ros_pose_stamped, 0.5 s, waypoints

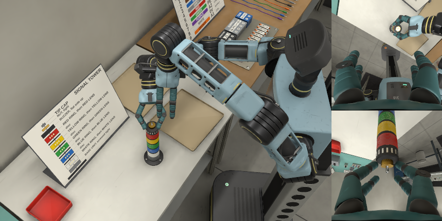R 532 40 265, -10 69 -72, -99 -14 0, 35, tips 18 -25 131, 19 26 131, -19 25 131, -19 -26 131. L 469 99 515, 0 0 -100, 0 -100 0, 112, tips 19 66 131, 19 -66 131, -19 -66 131, -19 66 131. Base. Camera 421 740 1331, 5 -58 -81, -100 -9 0
right_pose: {position: {x: 0.5319, y: 0.0399, z: 0.2647}, orientation: {x: -0.700, y: 0.608, z: 0.285, w: 0.244}}
right_gripper: {position: 0.0348}
right_thumb: {thumb_x: 0.0185, thumb_y: -0.0253, thumb_z: 0.1311}
right_index: {index_x: 0.0186, index_y: 0.0257, index_z: 0.1310}
right_middle: {middle_x: -0.0186, middle_y: 0.0253, middle_z: 0.1314}
right_ring: {ring_x: -0.0186, ring_y: -0.0257, ring_z: 0.1309}
left_pose: {position: {x: 0.4688, y: 0.0994, z: 0.5155}, orientation: {x: -1.000, y: 0.000, z: 0.001, w: 0.000}}
left_gripper: {position: 0.1117}
left_thumb: {thumb_x: 0.0186, thumb_y: 0.0661, thumb_z: 0.1310}
left_index: {index_x: 0.0186, index_y: -0.0661, index_z: 0.1310}
left_middle: {middle_x: -0.0186, middle_y: -0.0661, middle_z: 0.1310}
left_ring: {ring_x: -0.0186, ring_y: 0.0661, ring_z: 0.1310}
base: {forward: 0.0000, left: 0.0000, turn_left: 0.000}

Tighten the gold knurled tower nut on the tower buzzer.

right_pose: {position: {x: 0.5274, y: 0.0409, z: 0.2652}, orientation: {x: -0.801, y: 0.479, z: 0.309, w: 0.184}}
right_gripper: {position: 0.0344}
right_index: {index_x: 0.0186, index_y: 0.0257, index_z: 0.1309}
left_pose: {position: {x: 0.4689, y: 0.1003, z: 0.5154}, orientation: {x: -1.000, y: 0.000, z: 0.001, w: -0.001}}
